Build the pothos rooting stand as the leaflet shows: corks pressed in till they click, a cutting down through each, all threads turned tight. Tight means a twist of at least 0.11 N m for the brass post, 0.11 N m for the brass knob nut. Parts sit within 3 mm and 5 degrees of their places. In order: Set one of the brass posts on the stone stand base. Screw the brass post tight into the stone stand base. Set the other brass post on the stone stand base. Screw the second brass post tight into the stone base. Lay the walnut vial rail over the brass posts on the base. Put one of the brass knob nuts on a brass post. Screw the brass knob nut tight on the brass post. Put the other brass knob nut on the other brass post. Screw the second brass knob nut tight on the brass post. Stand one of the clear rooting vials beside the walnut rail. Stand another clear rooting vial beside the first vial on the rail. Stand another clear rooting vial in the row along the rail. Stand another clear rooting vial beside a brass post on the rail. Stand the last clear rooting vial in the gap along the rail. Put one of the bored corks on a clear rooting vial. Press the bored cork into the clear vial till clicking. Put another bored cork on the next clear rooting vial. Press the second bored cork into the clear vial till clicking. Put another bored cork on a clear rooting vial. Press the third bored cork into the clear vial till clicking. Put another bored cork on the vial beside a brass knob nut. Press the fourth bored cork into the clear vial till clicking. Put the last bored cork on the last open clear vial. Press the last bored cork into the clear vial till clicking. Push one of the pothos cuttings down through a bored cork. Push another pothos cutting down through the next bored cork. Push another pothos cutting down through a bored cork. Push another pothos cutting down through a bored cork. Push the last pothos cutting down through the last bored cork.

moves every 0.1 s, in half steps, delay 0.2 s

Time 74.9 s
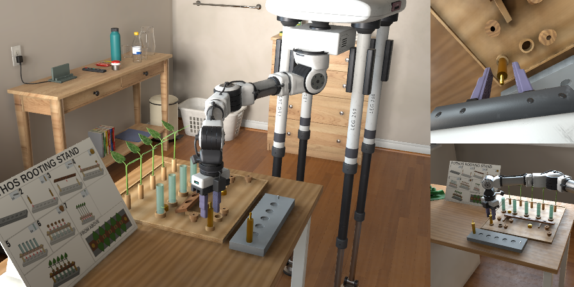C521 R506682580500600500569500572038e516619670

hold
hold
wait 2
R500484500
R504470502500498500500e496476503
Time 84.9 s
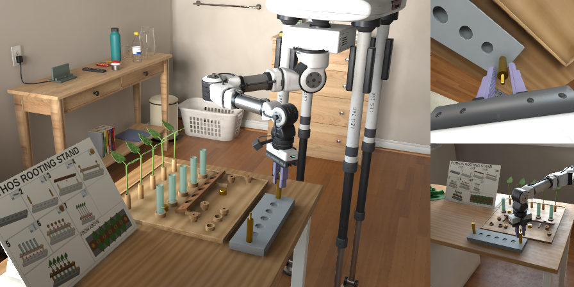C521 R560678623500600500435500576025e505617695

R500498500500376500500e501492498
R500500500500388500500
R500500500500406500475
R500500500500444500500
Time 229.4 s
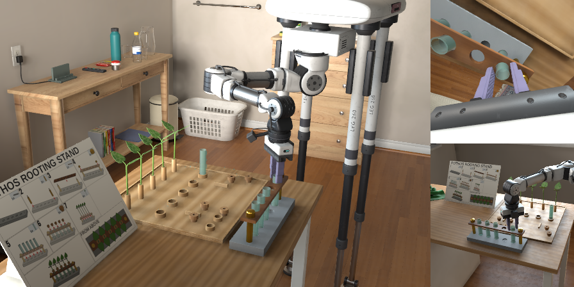C521 R556669613500600501468499595031e507609690

hold
R500486500
R497470501500500500507
R487462511500504500500
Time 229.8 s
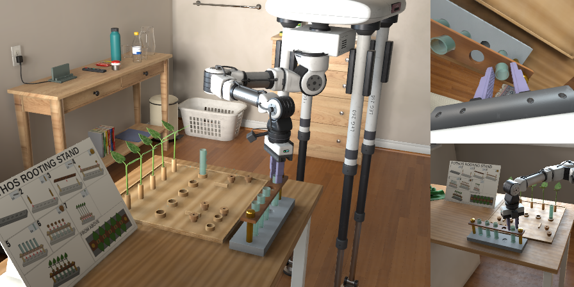C521 R556668613500600500468500595031e507609690

R471466528500510500500e489476542
R446472553500526500500e482480572
R427478572500542500500e478486600
R413484585500558500500e481492615
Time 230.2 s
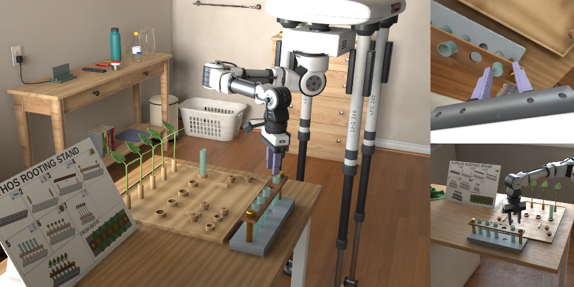C521 R550661619499600500476500597038e505605697

R409490589500566500500e489496621
R408492591500568500500e497494628
R408492591501568498500e506492624
R408494591501568498500e514492617
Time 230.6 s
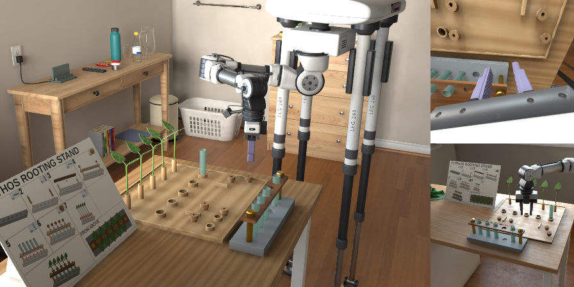C521 R532658636499600500520500598038e502604722

R408496591500568500500e522494612
R408500591502568501500e525500605
R409500589502566501500e528500590
R413506585502558501500e530502580
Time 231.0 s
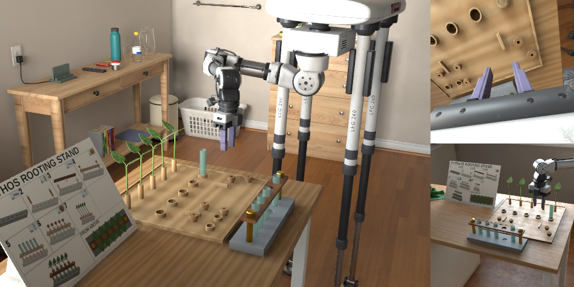C521 R513657655500600500563500578038e506603746

R422510576500546500500e529502568
R445514555500528500500
R469516533
R486514513502502501500
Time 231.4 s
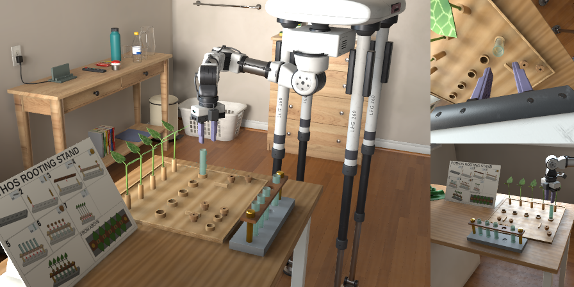C521 R498659670500600500585500553038e512604760

hold
hold
hold
R502508501
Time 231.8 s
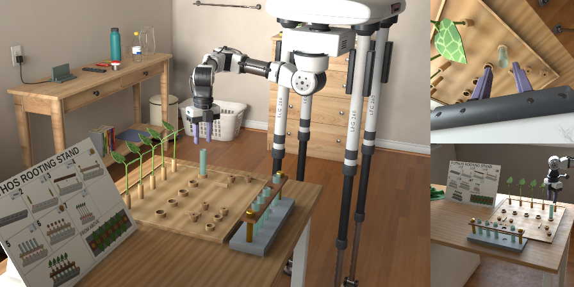C521 R496661671500600500586500552038e513605761

R502520501
R502538501
R502548501
R500544500
R500530500
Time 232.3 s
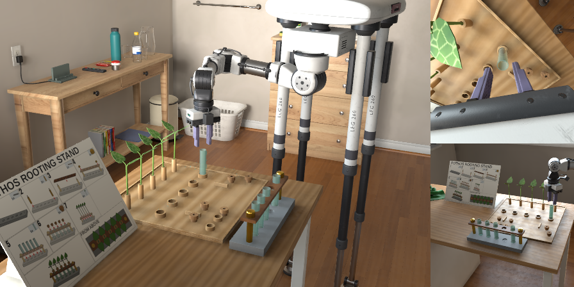C521 R497666672500600501586500552038e513608761

R500514500
hold
hold
R500500500500500500480
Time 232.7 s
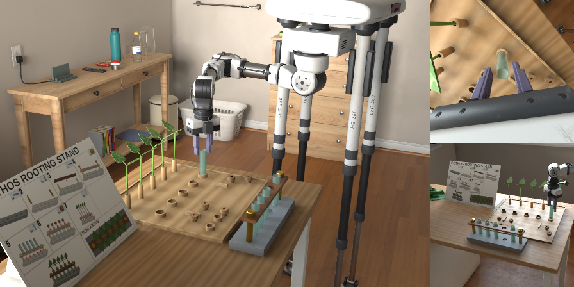C521 R497671672500600500586500552038e512611761

hold
hold
hold
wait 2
R500500500500500500491
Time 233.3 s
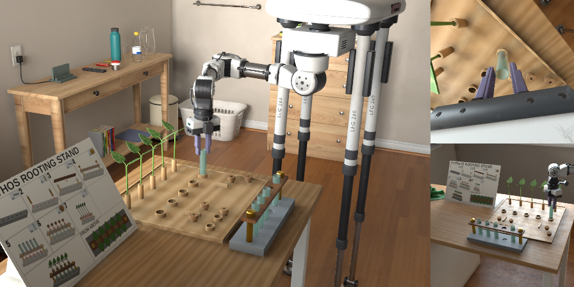C521 R497671672500600500586500552023e512611761

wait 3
R500484500e501482498
R502466496e499478497
R515454481e493472483
R534452459
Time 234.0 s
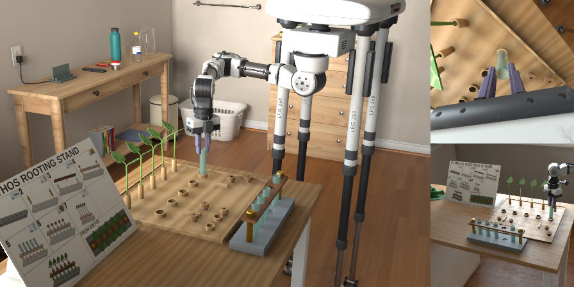C521 R497668672500600501586500552023e512608761

R555454432500496500500
R569448410500494500500
R579452400500494500500e469470401
R581456396498494499500e476464389
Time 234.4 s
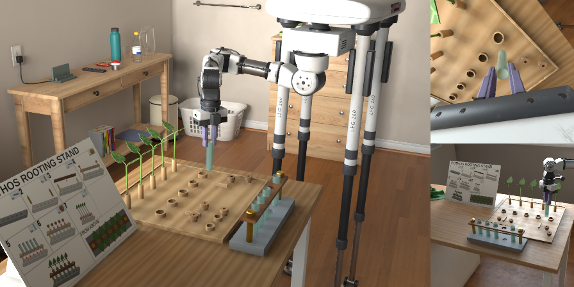C521 R506658659499600501584500554023e508603750

R581458396498494499500e482466386
R581458396499494497500e489470381
R584460395498494499500e498472378
R584462395500494500500e506474376
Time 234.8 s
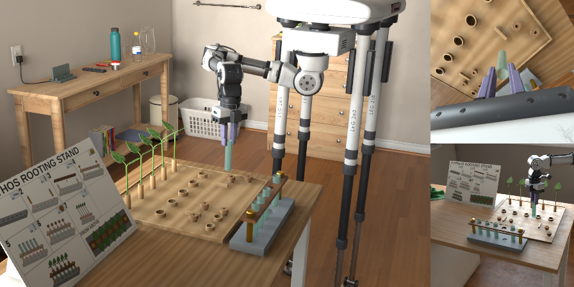C521 R523650638500600501582500557023e504596727

R583464397500494500500e516476374
R581466396498494499500e525476377
R579470400498494499500e533478384
R573478407
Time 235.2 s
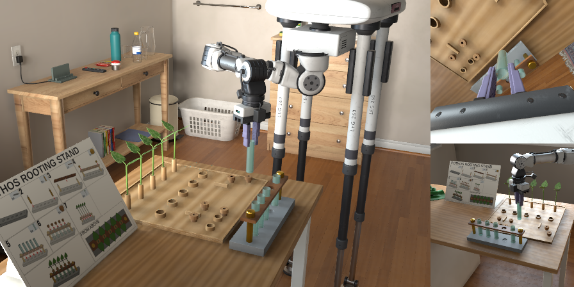C521 R539642617500600501580500560023e506591701

R556492430498498499500
R533504456
R513506480
hold
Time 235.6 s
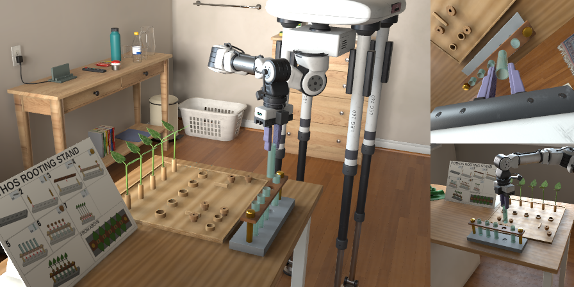C521 R551640602500600500578500562023e512590684

hold
hold
R496516503
R496534503
R496546503e495516502
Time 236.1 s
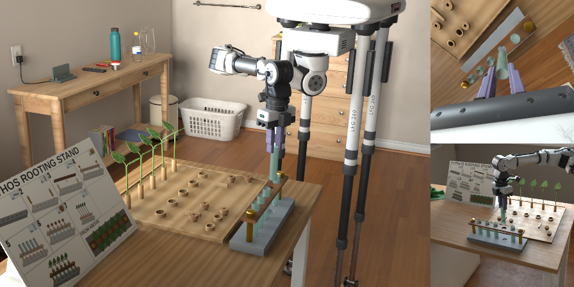C521 R551641601500600500578500562023e512590683

R497550501e496516500
R497566501e494528499
R499584502e494542494
R500584500e494538499
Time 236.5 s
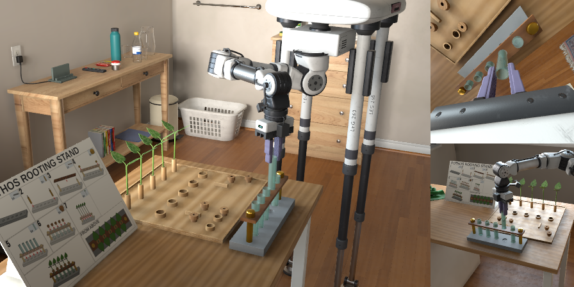C521 R551652602500600500579500562023e511595684

R500572500
R500552500
R498534499
R500518500
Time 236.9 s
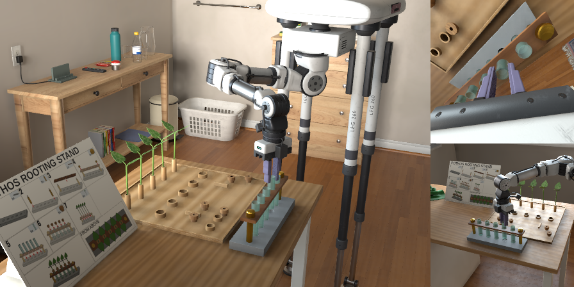C521 R551668602500600500578500562023e510602683

hold
R499504502
R497504501502500501500
hold
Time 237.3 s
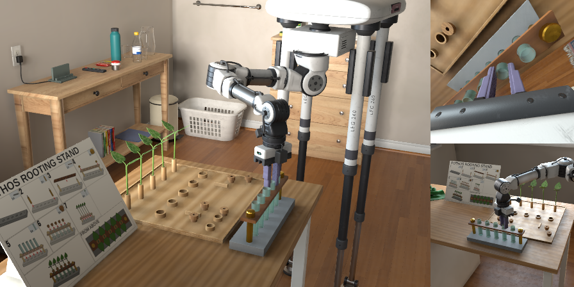C521 R551668602500600500578500562023e510603683

R499504502502500501510
R499504502500500500508
hold
hold
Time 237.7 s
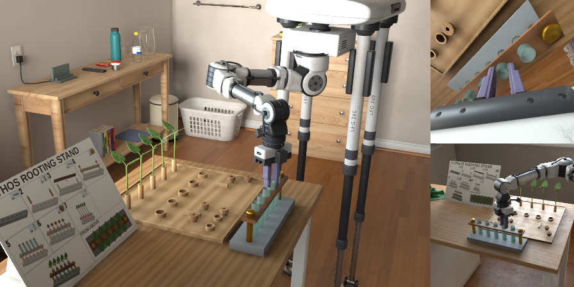C521 R551669602500600500578500562025e510603683

hold
hold
hold
hold
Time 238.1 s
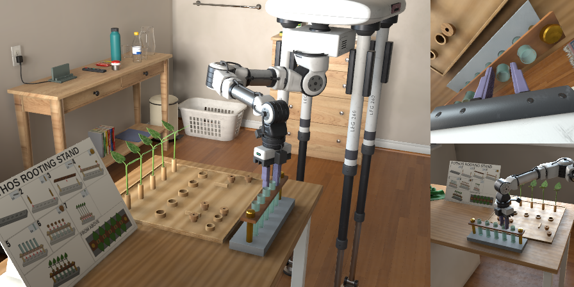C521 R551669602500600500578500562031e509604683

R500486500
R498472499500498500506
R487466500500492500500
R475474500502478501500
R457490500502452501500e494496515
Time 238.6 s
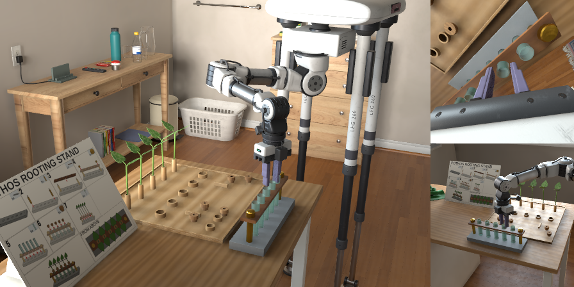C521 R550665602500600500577500564031e510602684

R446508498499424502500e491504520
R436520500499408502500e490518519
R436522500500402500500e490524519
R436524500502398501500e491524516
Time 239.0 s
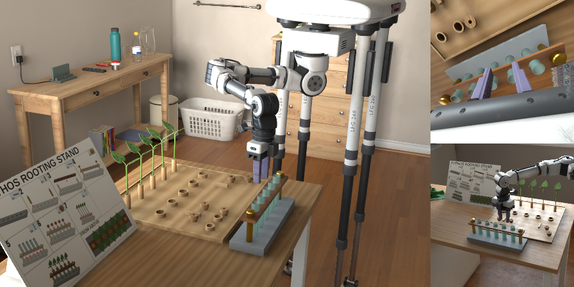C521 R540665602500600500540500592037e508603687

R438528501499398502500e492524514
R439530499499398502500e493524512
R441532500499400502500e495520509
R444536499500404500500e496520512
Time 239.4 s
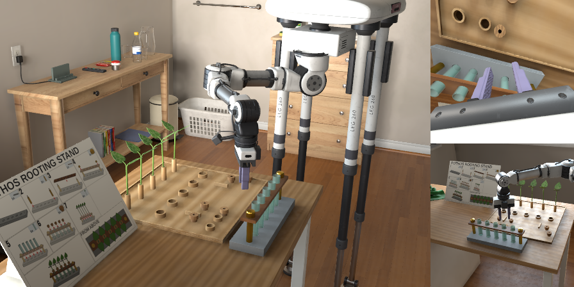C521 R527670602500600500471500596037e506608690

R448536499500412500500e497522505
R462532498499438502500e498520504
R478528499499466502500e499512502
R490520501
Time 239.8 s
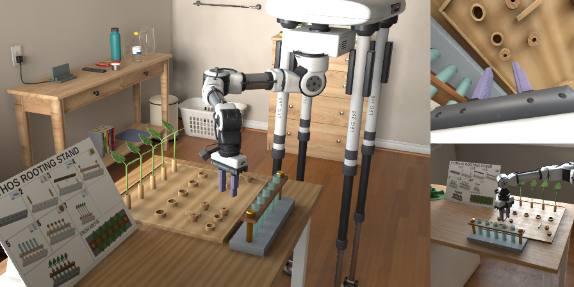C521 R517677601500600500423500563037e506612692

hold
hold
hold
R503510499
R503522499
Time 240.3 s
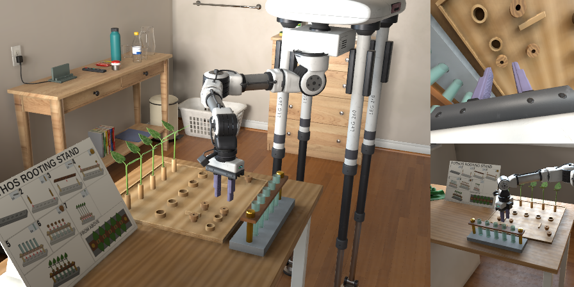C521 R516680602500600500419500559037e506613692

R503540499
R503550499
R502546501
R500532500
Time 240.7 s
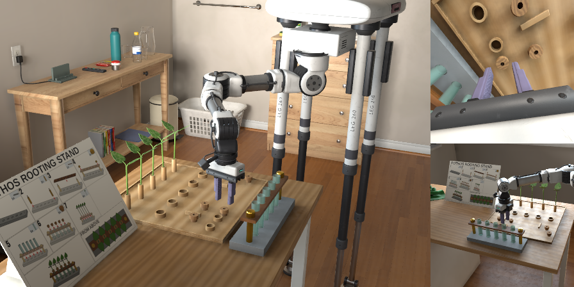C521 R516685601500600500419500559037e506617691

R498516499
hold
hold
R500500500500500500463
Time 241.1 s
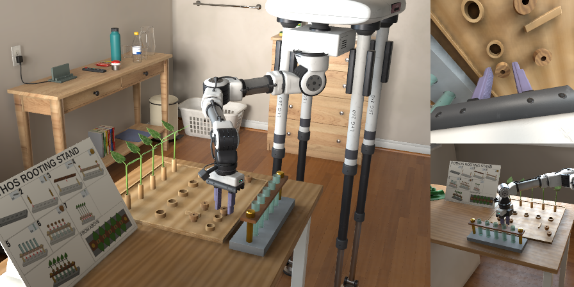C521 R516691601500600500420500559037e506620691

hold
hold
hold
hold
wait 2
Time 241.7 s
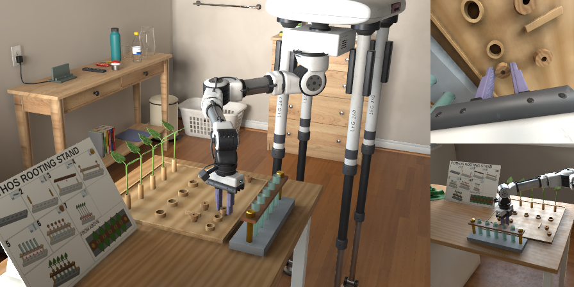C521 R516691601500600500420500559025e506620691

hold
R502488501
R503470499500504500500e499480497
R504442493500520500500
R510420482500540500500
R521406466500564500500
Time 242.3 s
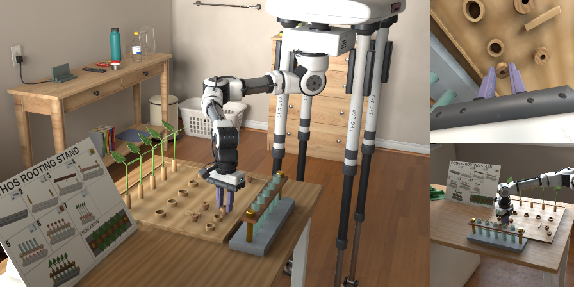C521 R517685601500600500423500564024e506616691

R530404448500580500500e521446448
R543412432501586498500e533446431
R550422420500588500500e543454421
R555434411498588499500e552466412
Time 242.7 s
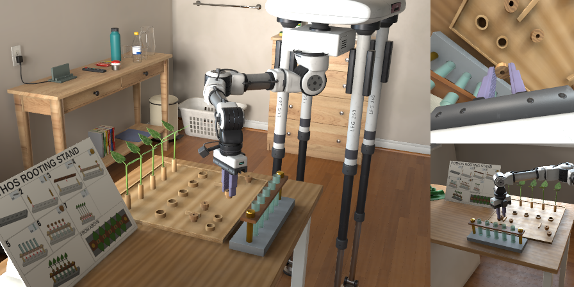C521 R521669593500600500457500590024e510607682

R554442409498586499500e559472411
R550456416500574500500e564482416
R543470428500556500500e560488428
R531492451500534500500e543494455
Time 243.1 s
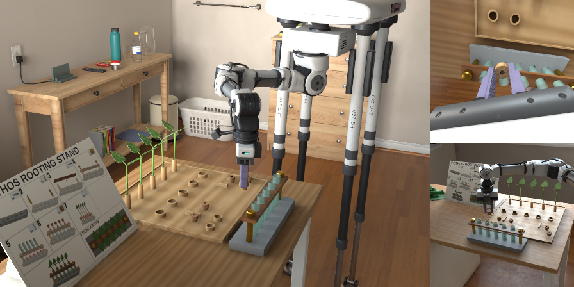C521 R532655576500600500516500599024e521601664

R518504471
R507508488497504501500
hold
hold
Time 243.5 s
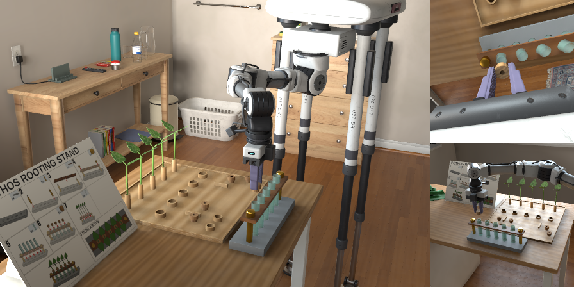C521 R538654567500600501536499593024e528600657

R500500500
R500502500
R500516500
R497530501
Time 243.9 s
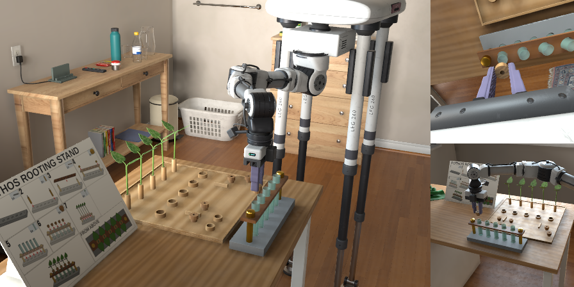C521 R538654566500600500537500593024e527600657

R497540501
R497538501
R500534500
R500528500
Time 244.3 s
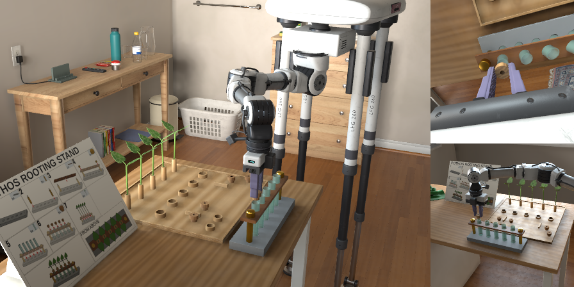C521 R537661567500600500536500593024e527604657

R502520501
hold
hold
hold
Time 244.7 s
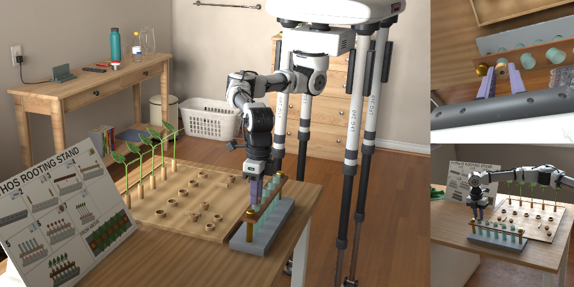C521 R537664567500600500536500593024e526606657

R498506499500500500510
R498506499500500500509
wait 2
R500492500
R500482500
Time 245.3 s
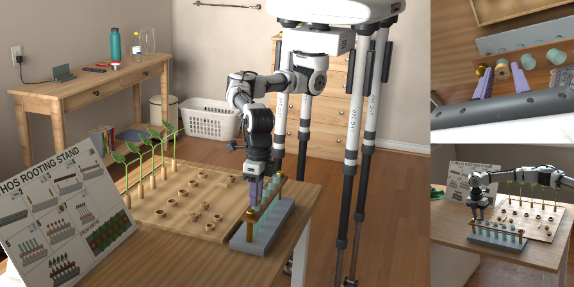C521 R537665567500600500536500593033e526607657

R500476500
R500474500
R500480500e502484501
R500490500
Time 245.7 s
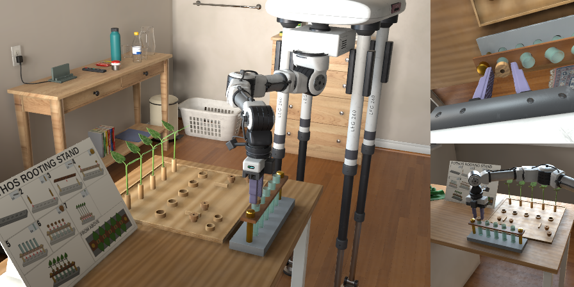C521 R537662567500600500536500593033e526605657

hold
hold
R500500500500500500479
hold
hold
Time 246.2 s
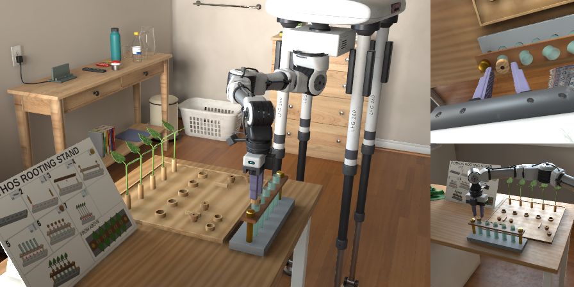C521 R537660567500600500536500593033e527603657

hold
hold
hold
R500506500
R500518500
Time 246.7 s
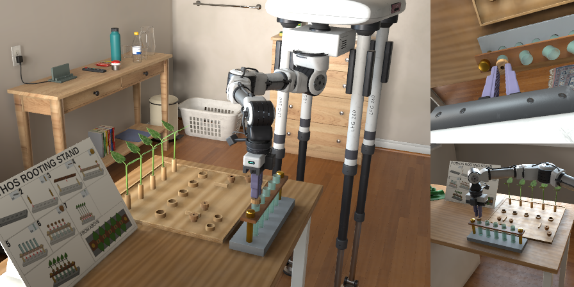C521 R537660567500600500536500593012e527603657

R500528500
R500532500
R500532500
hold
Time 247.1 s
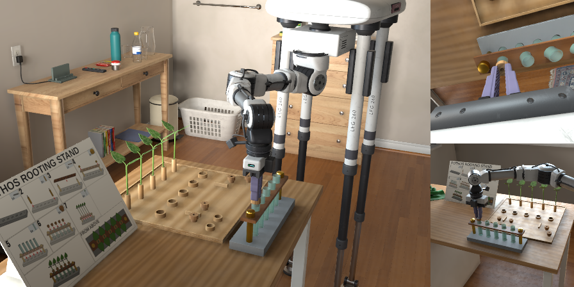C521 R537662567499600499536501593012e526605657

R498530499503500499500
hold
hold
R500514500
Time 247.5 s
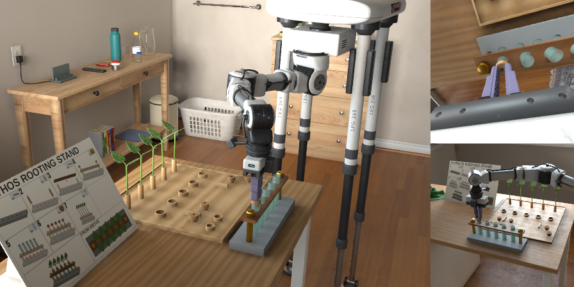C521 R537662567500600499536501593012e526605657

R497498501503500499525
R489488512
R476482528500500500500e476482532
R453492557e453484557
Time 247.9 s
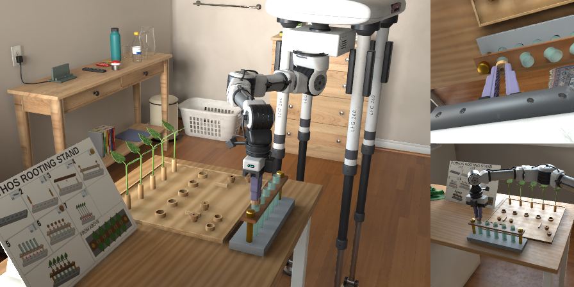C521 R536662567500600501536499593021e526605658

R432512579
R419532595
R415540598e439514601
R417544598
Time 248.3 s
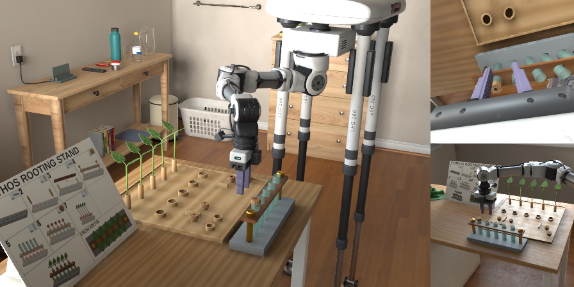C521 R524663582500600500536500593037e515604673

R417546598
R422552594e465522590
R428552582
R451546557
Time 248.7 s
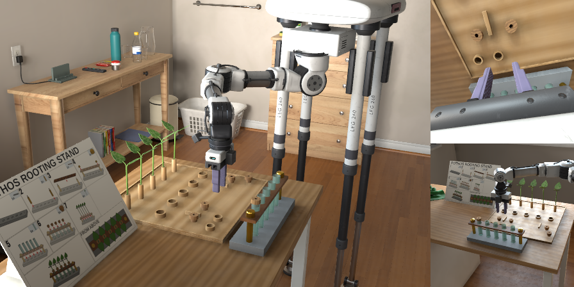C521 R508672602500600500536500593037e506608693

R473536533
R489520512
hold
R499500502
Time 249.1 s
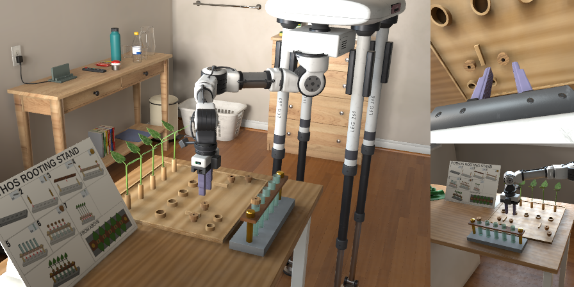C521 R501680610500600500536500593037e504612701

hold
R500502500
R500510500
R500522500502500501500
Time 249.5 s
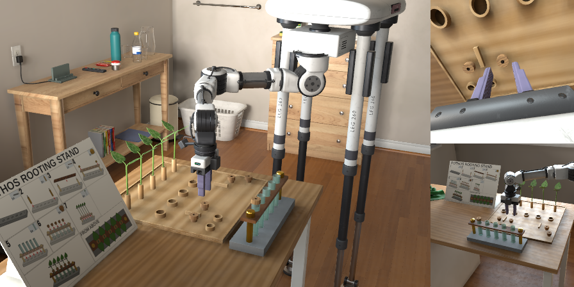C521 R501680610500600500536500593037e503612701

R500538500
R500550500e497518496
R502546501
R500532500
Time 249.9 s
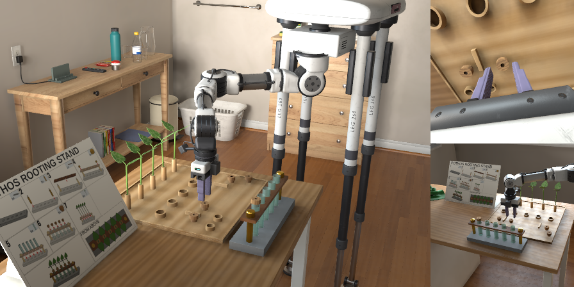C521 R501687610500600501536499593037e504615700

R498516499
R500506500
R500502500
R500500500500500500463
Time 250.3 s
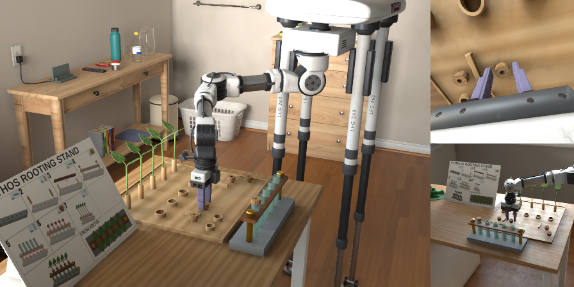C521 R501691610500600501536499593037e504617700

hold
R500500500
hold
hold
hold
